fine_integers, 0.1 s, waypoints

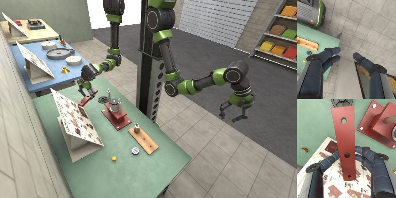R 456 -56 175, 0 1 -100, -50 87 1, 32, tips 0 -23 144, 12 26 146, -12 26 146. L 82 739 384, 0 1 -100, -26 97 1, 30, tips 0 24 146, 12 -23 147, -12 -23 147. Base. Camera 704 768 856, -56 -51 -65, -73 68 9
45642,-5604,17529,-8076,30317,127,3172,0,-2286,14448,1152,2595,14621,-1151,2597,14644,8177,73851,38368,-4081,31117,118,3010,0,2446,14578,1151,-2271,14652,-1151,-2275,14652,0,0,0

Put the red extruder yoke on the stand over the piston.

45734,-5310,17608,-8013,30356,2,1712,0,84,13488,1152,413,13923,-1151,395,13896,8327,74138,38155,-4078,31120,50,3018,0,2453,14574,1151,-2281,14647,-1152,-2286,14646,-440,-862,-201
